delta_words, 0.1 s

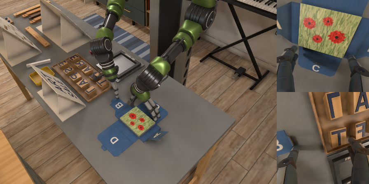R -173 812 782, -14 97 19, -55 -24 80, 126, tips 0 -73 147, 12 74 147, -12 73 147. L -3 818 623, 12 99 -10, -76 16 63, 126, tips 0 75 146, 12 -74 147, -12 -74 147. Base. Camera 845, -3 74 67, 100 3 0

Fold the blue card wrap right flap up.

R right 1 up 3 near 1 tipaway 0t500496499i500500500m500500500 L down 3 tipnear 1 tipright 1t500501500 B500500500
